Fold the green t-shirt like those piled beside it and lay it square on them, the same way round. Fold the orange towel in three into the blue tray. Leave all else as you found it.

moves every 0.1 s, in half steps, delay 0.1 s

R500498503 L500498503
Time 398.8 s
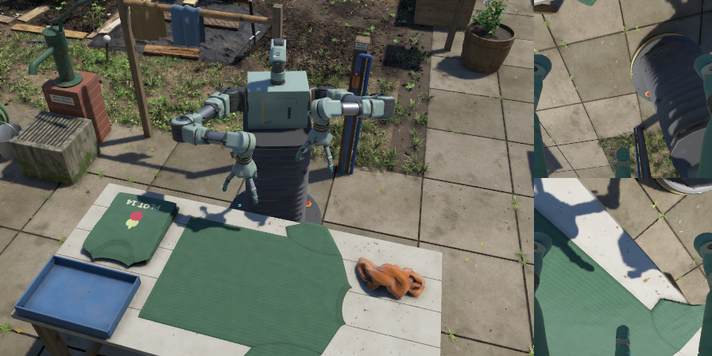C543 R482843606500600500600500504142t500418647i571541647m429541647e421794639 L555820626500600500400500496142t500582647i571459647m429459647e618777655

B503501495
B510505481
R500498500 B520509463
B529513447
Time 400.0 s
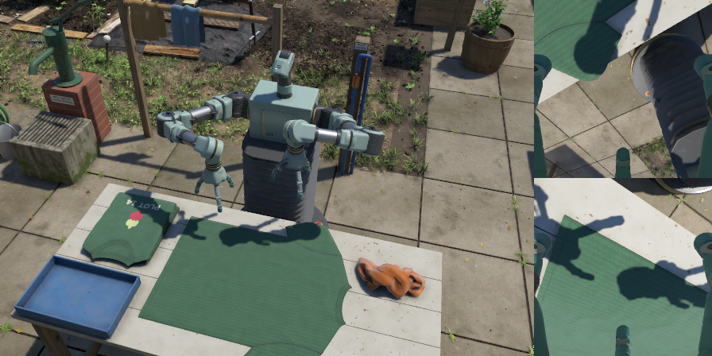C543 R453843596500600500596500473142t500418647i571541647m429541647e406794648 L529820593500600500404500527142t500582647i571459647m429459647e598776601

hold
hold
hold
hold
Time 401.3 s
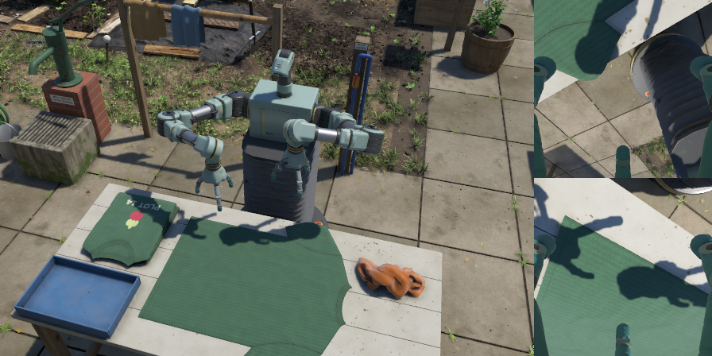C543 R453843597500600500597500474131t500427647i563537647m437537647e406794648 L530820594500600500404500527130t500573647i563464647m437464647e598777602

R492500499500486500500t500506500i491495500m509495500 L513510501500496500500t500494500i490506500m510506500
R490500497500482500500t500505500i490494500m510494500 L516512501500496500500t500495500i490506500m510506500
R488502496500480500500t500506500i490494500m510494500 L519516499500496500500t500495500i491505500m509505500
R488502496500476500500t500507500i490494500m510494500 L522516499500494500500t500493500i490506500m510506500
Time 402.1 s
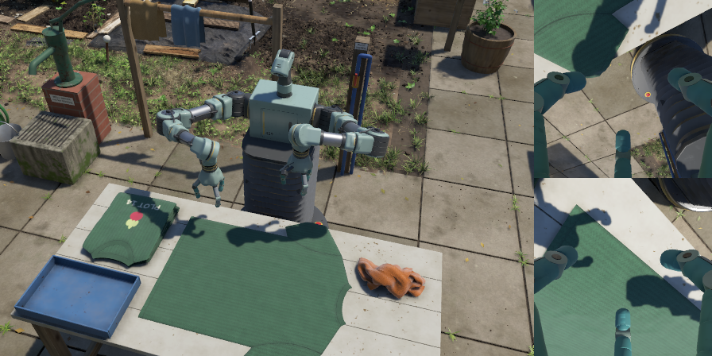C543 R449845595500600500600500498082t500445647i540523647m460523647e405793649 L536826593500600500402500521082t500555647i540477647m460477647e604781602

R481508494500462500500t500509500i490494500m510494500 L530528501500492500500t500491500i490506500m510506500
R481510494500460500500t500511500i495497500m505497500 L530530501500492500500t500489500i495503500m505503500
R481510494500458500500t500512500i496498500m504498500 L530532498500490500500t500488500i496502500m504502500
R479512495500456500500t500512500 L530532498500490500500m501501500
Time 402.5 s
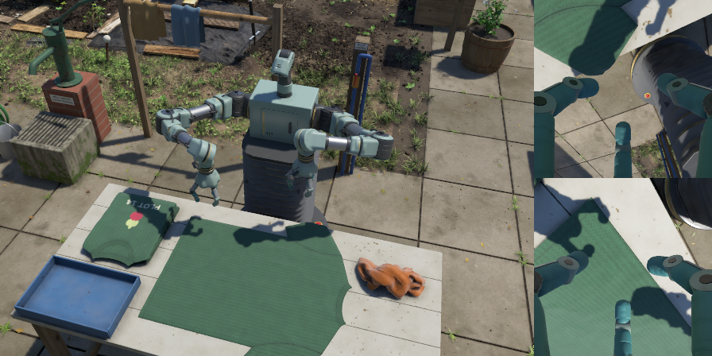C543 R446846594500600500599500517061t500455647i530517647m470517647e404793650 L540830592500600500401500517060t500545647i530483647m470483647e608784602

R479512495500456500500t500507498i488493496m512493496 L530534498500490500500t500492498i487507496m512507496
R479514495500454500500t500503500i499500500m501500500 L529536499500490500500t500496500i499500500m501500500
R481514494499454498500t500501500 L529538499500490500500m498499500
R481516494500452500500 L527538500499490498500
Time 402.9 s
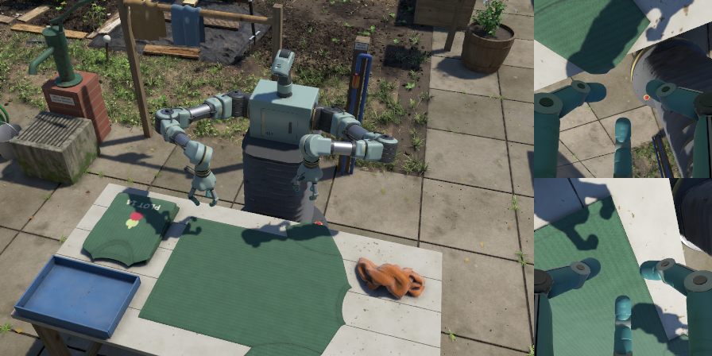C543 R443849593500600501591500541043t500466646i523514645m477514645e403793651 L545836591500600501401500511042t500534646i523486645m476487645e613789603

R481518494498452501500m497501500 L527538500499488498500
R481520494498450501500 L524538500500488500500
R480520497500450500500i501500500m499500500 L524540500500488500500
R483522497500450500500 L522540499498490501500
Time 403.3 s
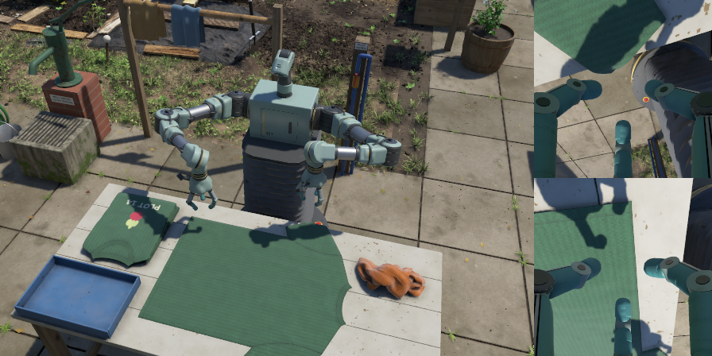C543 R440852591500600500576500565050t500467646i528516647m472516646e402794651 L549843591500600500400500505050t500533647i528483647m471484646e618793604

R483522497500452500500 L520540501500490500500
R486522498500452500500 L519538499500488500500
R486522498500452500500 L517538500500488500500
R487522499499452498500 L516538501500488500500
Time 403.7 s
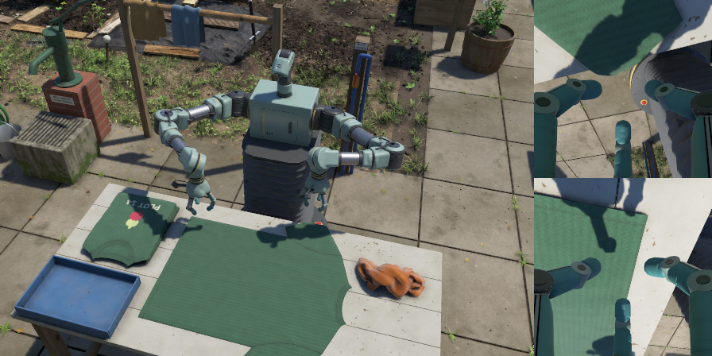C543 R437856591500600500555500583050t500467646i528516647m471516647e402795652 L553850590500600500400500499050t500533647i528483647m471484646e621798605

R487524499499454498500 L514540502500490500500
R488524501500456500500 L513538501500490500500
R490524500498456501500 L510536500500490500500
R490524500498458501500 L510534500498490501500
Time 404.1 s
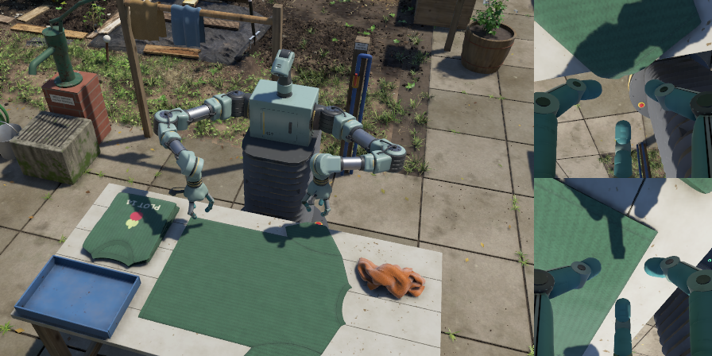C543 R435860590500600500531500595050t500467646i528516647m471516647e401797652 L555857590500600501400500492050t500533647i528483647m471484646e624802606

R493524500500460500500 L508534501500492500500
R493524500500462500500 L507532503499492498500
R494522502500464500500 L504530502500492500500
R494520502500466500500 L504528502500492500500
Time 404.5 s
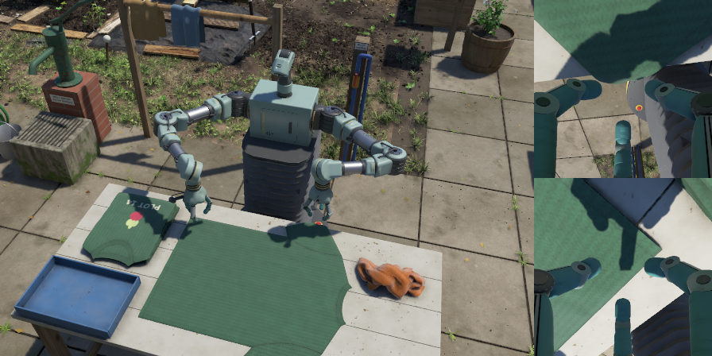C543 R433865590500600500507500600050t500467646i528516647m471516647e401799652 L557863590500600500401500487050t500533647i528483647m471484646e625806607

R495518503500470500500 L503526500498494501500
R497518502500472500500 L501522502500494500500
R497516502500476500500 L501520502500494500500
R497514502500478500500 L502518503500494500500
